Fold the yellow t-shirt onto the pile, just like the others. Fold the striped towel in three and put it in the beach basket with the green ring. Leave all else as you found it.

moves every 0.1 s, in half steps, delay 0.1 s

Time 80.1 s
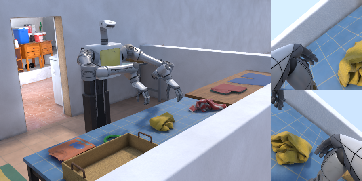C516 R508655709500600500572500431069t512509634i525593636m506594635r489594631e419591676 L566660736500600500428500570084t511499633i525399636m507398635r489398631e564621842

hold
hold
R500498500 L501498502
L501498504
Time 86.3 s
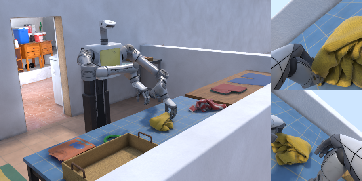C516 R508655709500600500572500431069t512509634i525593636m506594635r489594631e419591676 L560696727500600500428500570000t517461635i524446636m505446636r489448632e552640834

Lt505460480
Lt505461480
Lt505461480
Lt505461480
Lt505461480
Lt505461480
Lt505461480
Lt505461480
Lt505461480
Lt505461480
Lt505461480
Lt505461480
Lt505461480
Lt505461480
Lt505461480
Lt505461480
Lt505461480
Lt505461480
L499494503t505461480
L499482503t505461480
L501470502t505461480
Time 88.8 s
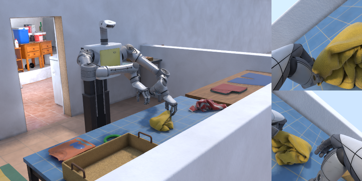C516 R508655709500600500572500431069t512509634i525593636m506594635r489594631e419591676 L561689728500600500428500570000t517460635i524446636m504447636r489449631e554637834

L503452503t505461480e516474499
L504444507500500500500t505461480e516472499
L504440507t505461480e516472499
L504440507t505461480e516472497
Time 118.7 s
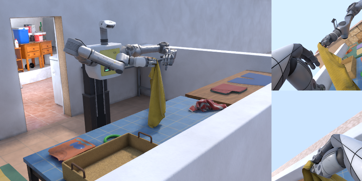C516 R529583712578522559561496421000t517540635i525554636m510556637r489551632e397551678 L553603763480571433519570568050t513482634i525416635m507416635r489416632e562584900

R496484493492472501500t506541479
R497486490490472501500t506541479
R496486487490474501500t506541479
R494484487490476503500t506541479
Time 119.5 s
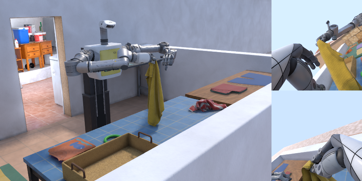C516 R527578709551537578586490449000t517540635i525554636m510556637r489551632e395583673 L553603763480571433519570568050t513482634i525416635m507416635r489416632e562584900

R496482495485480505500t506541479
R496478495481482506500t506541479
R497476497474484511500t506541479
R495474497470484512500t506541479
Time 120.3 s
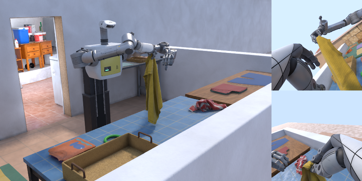C516 R525571706525569568596491475000t517540635i526554636m510556637r489551632e406571674 L553603763480571433519570568050t513482634i525416635m507416635r489416632e561584900

R493474498464502512500t506541479
R491476499470506510500t506541479
R491480499475510508500t506541479
R491482499477512507500t506541479
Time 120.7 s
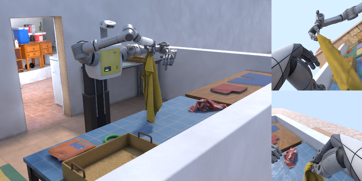C516 R524567705520585549596493474000t517540635i526554636m510555637r489551632e408557677 L553603763480571433519570568050t513482634i525416635m507416635r489416632e561584900

R493482498477512507500t506541479
R493482498477512506500t506541479
R492484501477512506500t506541479
R492482501478514505500t506541479e504452518
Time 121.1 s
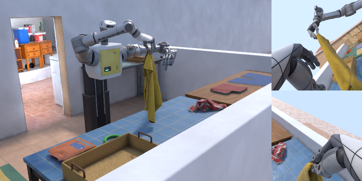C516 R523564704519593532594492466000t517540635i526554636m509555637r489551632e408547680 L553603763480571433519570568050t513482634i525416635m507416635r489416632e562584900

R492484501480516504500t506541479
R492484501480520504500t506541479
R492486501480520502500t506541479
R494484500480520502500t506541479
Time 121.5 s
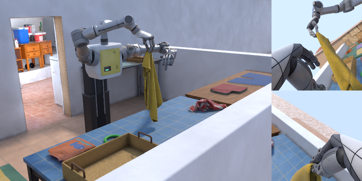C516 R522561703519597516589490456000t517540635i526554636m509555637r489551632e408537683 L553603763480571433519570568050t513482634i525416635m507416635r489416632e562584900

R494484500480520504500t506541479
R494484500482524502500t506541479
R491486499483526499500t506541479
R491486499485528499500t506541479
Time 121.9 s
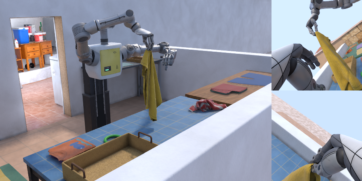C516 R522558702519598499581484443000t517540635i526554636m509555637r489551632e409529688 L554603763480571433519570568050t513482634i525416635m507416635r489416632e562584900

R491484499485528501500t506541479
R494486500485528501500t505541479
R493486498485528499500t505541479
R494488500489520499500t505541479
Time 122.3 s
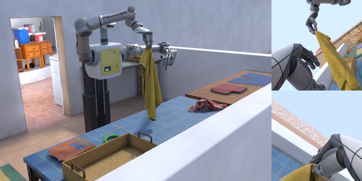C516 R521556701518597485567477430000t517540635i526554636m509555637r489551632e412522693 L553603763480571433519570568050t513482634i525416635m507416635r489416632e562584900

Rt505541479
Rt505541479
Rt505541479
Rt505541479
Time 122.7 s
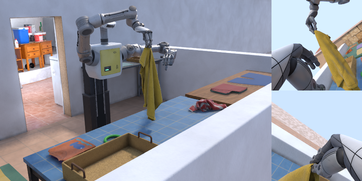C516 R520555701517597481563474427000t517540635i526554636m509555637r489551632e414519696 L553603763480571433519570568050t513482634i525416635m507416635r489416632e562584899

Rt505541479
R496498501t505541479
R493498498t505541479
Rt505541479
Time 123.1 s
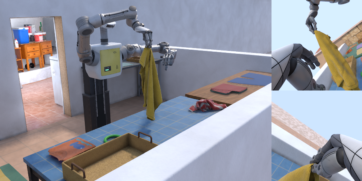C516 R520555701517597481563474427000t517540635i526554636m509555637r489551632e414519696 L554603763480571433519570568050t513482634i525416635m507416635r489416632e562584900

Rt505541479
Rt505541479
Rt505541479
Rt505541479
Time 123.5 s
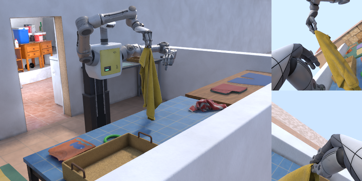C516 R520555700517597481563474427000t517540635i526554636m509555637r489551632e414520696 L553603763480571433519570568050t513482634i525416635m507416635r489416632e562584899

R496498501t505541479
Rt505541479
Rt505541479
Rt505541479
Rt505541479
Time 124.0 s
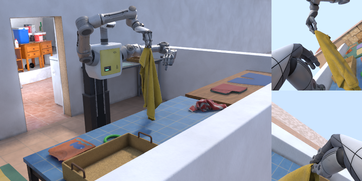C516 R520555700517597481563474427000t517540635i526554636m509555637r489551632e414519696 L553603763480571433519570568050t513482634i525416635m507416635r489416632e562584899

Rt505541479
Rt505541479
Rt505541479
Rt505541479
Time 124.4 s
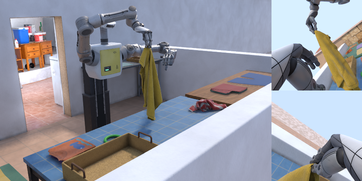C516 R520555700517597481563474427000t517540635i526554636m509555637r489551632e414519696 L553603763480571433519570568050t513482634i525416635m507416635r489416632e562584899

Rt505541479
Rt505541479
Rt505541479
Rt505541479
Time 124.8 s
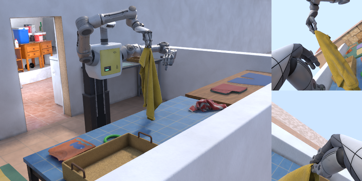C516 R520555700517597481563474427000t517540635i526554636m509555637r489551632e414519696 L553603763480571433519570568050t513482634i525416635m507416635r489416632e562584899

Rt505541479
Rt505541479
Rt505541479
Rt505541479 L496498499501498502500t500502500i500498500m500498500r500498500
R497498499500504500500t505541479 L492502494499492511500t499505500i500495500m500495500r500495500
R499498496500510500500t505541479 L486504488500486519500
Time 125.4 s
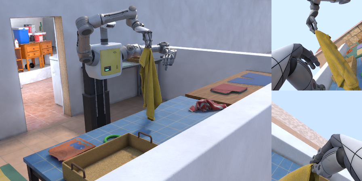C516 R520555700517597481563474426000t517540635i526554636m509555637r489551632e414519696 L553603763480571432517571569052t513483634i525416635m507415635r489415632e562584900

R501498497499512498500t505541479 L484506484499484523500
R503498497497512499500t505541479 L484506484499484523500t500501500
R503498495498512501500t505541479 L484506484499484523500
R501498496500510500500t505541479 L482504485497482524500
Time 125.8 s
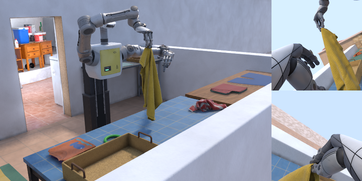C516 R521555699516596479557474422000t517540635i526554636m509555637r489551632e417518697 L551604760476567430500572569059t512487634i525412635m507411635r489411632e562592899

R501498497500510500500t505541479 L482506485497482524500
R501498496500512500500t505541479 L482506485499482523500
R501498496500512500500t505541479 L484506484499482523500
R501500497500512500500t505541479 L484506484499484523500
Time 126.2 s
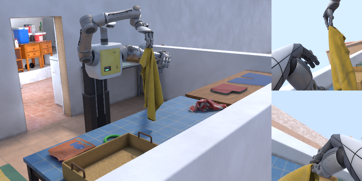C516 R522555698513597478549474417000t517541635i526554636m509555637r489551632e420517699 L548606756474562426475570567060t512487634i525412635m507411635r489411632e560605896

R501498497500512500500t505541479 L482506485499484523500
R501498496500512500500t505540479 L482506485499482523500
R501498496499510498500t505540479 L482504485497482524500
R501498496497510499500t505540479e517494513 L482506485499482523500
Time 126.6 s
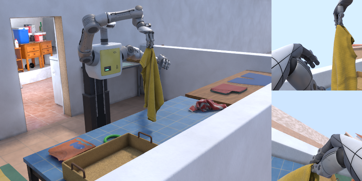C516 R523555698511597477543474413000t517541635i526554636m509555637r489551632e424517701 L545607753472557423457565563060t512487634i525412635m507411635r489411632e558618892

R501498497498512501500t505540479 L482506483499484523500
R501498497500512500500t505540479 L484506482499484523500
R501498497500512500500t505540479 L484506484499482523500
R501498496500512500500t505540479 L482506485499482523500
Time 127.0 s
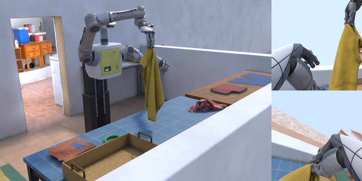C516 R524555697510596475536474410000t517541635i526554636m509555637r489551632e427515704 L542608749472551419438555556060t512487634i525412635m507411635r489411632e555632884

R501498496500512500500t505540479 L482506483499484523500e483546453
R501498496500510500500t505540479 L482506483499484523500e482542451
R501498497499510498500t505540479 L482504485499482523500e479544448
R501498497499512498500t505540479 L482506485500482525500e476544445
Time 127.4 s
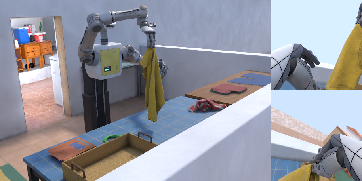C516 R525555696507597475527474407000t517541635i526554636m509555637r489551632e430515706 L539610745475545414421541545060t512487634i525412635m507411635r489411632e551642875

R501498496500512500500t505540479 L482506483499484523500e476540445
R501498496500512500500t505540479 L482506483499484523500e475536443
R501498497500510500500t505540479 L482506483499482523500
R501498497498510501500t505540479 L482506485499482523500
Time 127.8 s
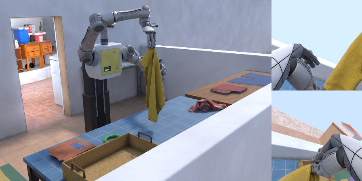C516 R526555695505597474518474405000t517541635i526554636m509555637r489551632e434515708 L536611741478540411409525534060t512487634i525412635m507411635r489411632e545651863

R501498497498512501500t505540479 L481504485499484523500
R501498497500512500500t505540479 L482504485499484523500
R503498497500512500500t505540479 L482506483500484525500
R503500497500510500500t505540479 L482506485501484523500
